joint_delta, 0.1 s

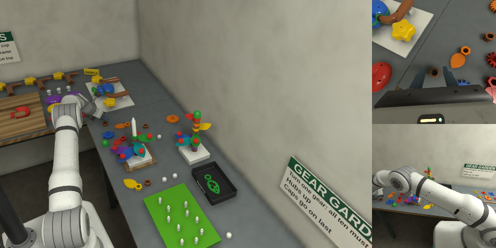R joints -70 69 52 -41 39 -107, 426 736 54, 54 25 -81, 42 -91 0, 46. Torso joints 516. Base. Camera 65 -543 1037, 46 63 -62, 83 -56 4

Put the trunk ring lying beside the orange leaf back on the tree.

R502500500503496497500 B500500500
